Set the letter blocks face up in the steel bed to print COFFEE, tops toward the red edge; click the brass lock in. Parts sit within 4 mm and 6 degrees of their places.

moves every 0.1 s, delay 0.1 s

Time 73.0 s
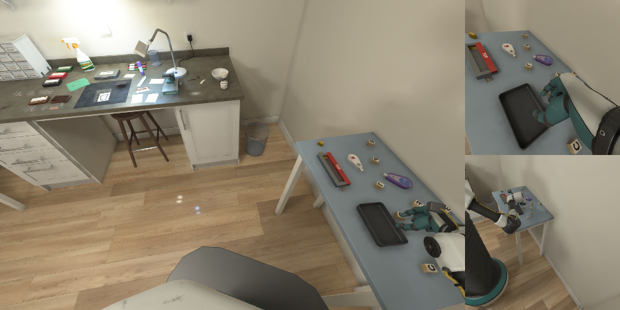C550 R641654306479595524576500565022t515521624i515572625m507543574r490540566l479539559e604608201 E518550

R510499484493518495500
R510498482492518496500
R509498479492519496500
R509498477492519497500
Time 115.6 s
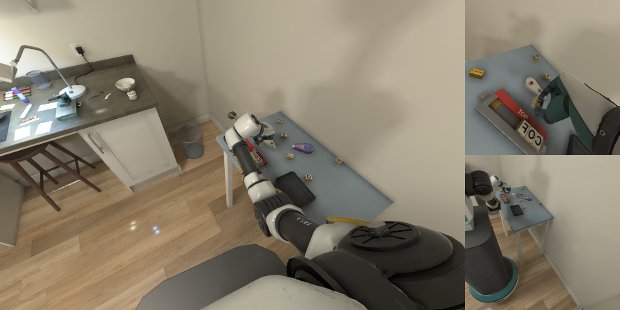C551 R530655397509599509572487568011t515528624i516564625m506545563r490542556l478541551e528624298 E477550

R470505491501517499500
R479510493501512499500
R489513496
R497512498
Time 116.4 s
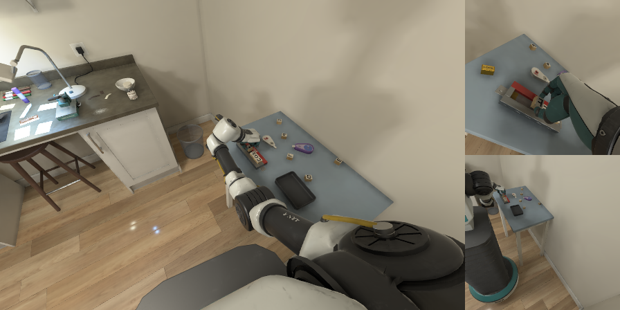C551 R519661394512599508585485551011t515528624i516564625m506545563r490543556l478541551e515619300 E477550

R501501497499501500500
R503504495499502500500
R503505496
R501504496
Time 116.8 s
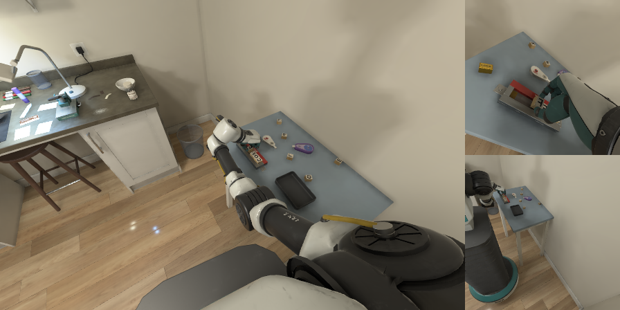C551 R520662393513599507585486550011t515528624i516564625m506545563r490543556l478541551e515619300 E477550

R499502497
R497501497
R498500498499500502500
R500501499497500505500
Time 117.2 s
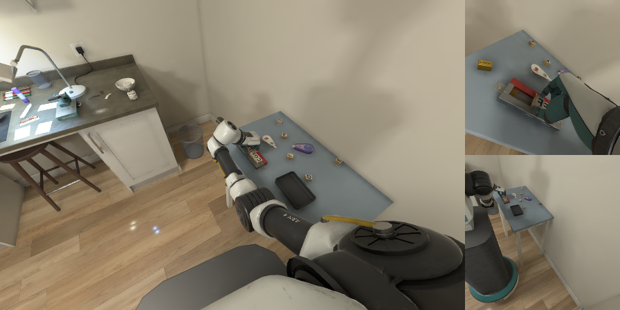C551 R520663393513599507585486550011t515528624i516564625m506545563r490543556l478541551e515619299 E477550

R502502500496500507500
R503502501495500507500
R502501500496500506500
R502500499498500504500
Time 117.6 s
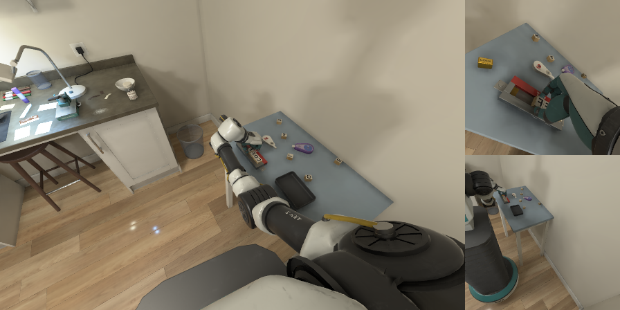C551 R521665393504600501586496550011t516528624i516564625m506545563r490543556l478541551e517619301 E477550

R501500497
R501499497
hold
R500498498
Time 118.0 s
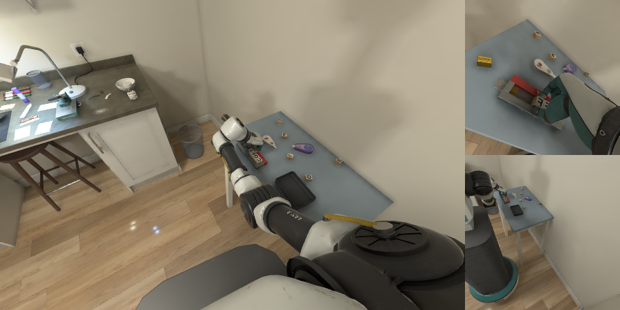C551 R521666393501600500586499550011t516528624i516564625m506545563r490543556l478541551e518619302 E477550

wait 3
R500498498t501507498i501493498
Rt501500500i500499500
R500497498t500498500i500502500
R500495498t500496500i500504500
R500487498t499493500i500508500m500499503r500499502l500499501
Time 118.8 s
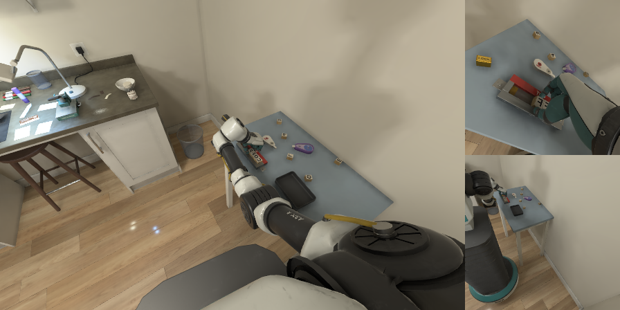C551 R521665392501600500586499550013t516526624i516565626m506545563r490543556l478541551e518619301 E477550

R503478498500501500500m500499506r500500504l501498505
R514473497502506501500t499497500i499504500m500500507r500499505l500499504
R527475495503511501500m500500506r500499503l501498504
R539483493504515502500m500500505r501497504l501499504
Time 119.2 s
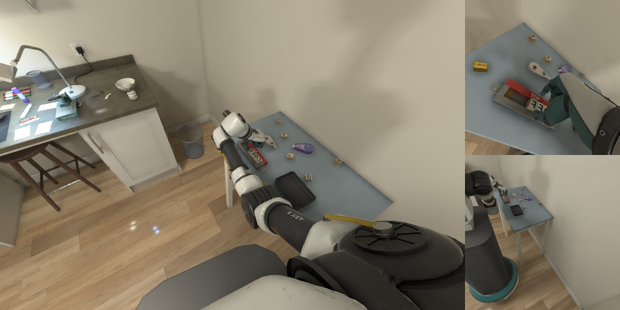C551 R523659392501600501588499548023t515520624i516573626m506544568r490542560l478540554e520619301 E477550

R545491492505517502500m500500502l501500504
R548496492505518502500m500500502r500499503
R548497492505518501500m500500502r500500502
R546497492506518501500l500500501
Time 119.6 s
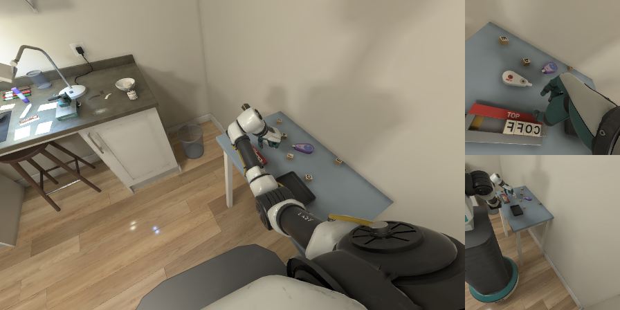C551 R541655390499600507596499526023t515520624i515573626m506543572r490540564l479539559e531622301 E477550

R547498491506518500500r500500502
R547498491506518500500
R547498491505518500500
R546498492505519499500
